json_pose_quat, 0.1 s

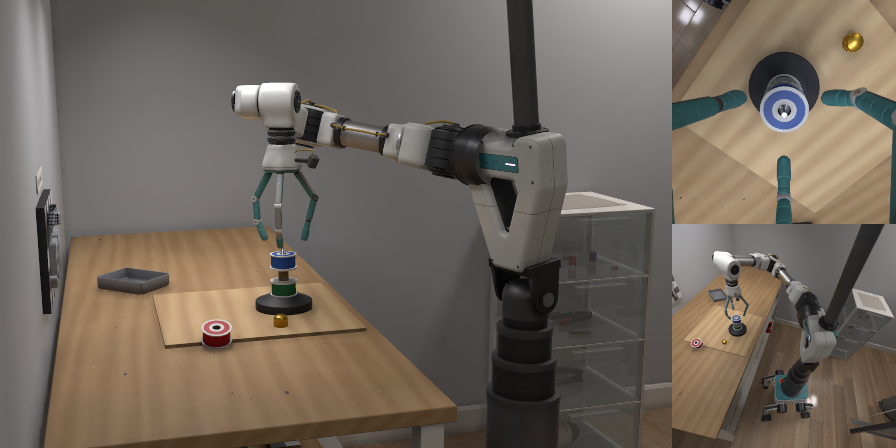R 461 -267 163, 0 0 -100, 100 -8 0, 85, tips 0 -49 199, 42 25 200, -42 24 199. Base. Camera 1322 1380 538, -51 -84 -18, -86 52 -1
{"arm": {"position": [0.461, -0.267, 0.163], "rotation": [0.001, 0.736, 0.677, 0.000], "gripper": 0.085, "thumb": [0.000, -0.049, 0.199], "index": [0.042, 0.025, 0.200], "middle": [-0.042, 0.024, 0.199]}, "base": [0.000, 0.000, 0.000]}

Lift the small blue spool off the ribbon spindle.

{"arm": {"position": [0.462, -0.268, 0.154], "gripper": 0.078, "thumb": [0.000, -0.044, 0.199], "index": [0.038, 0.022, 0.200], "middle": [-0.038, 0.022, 0.199]}}
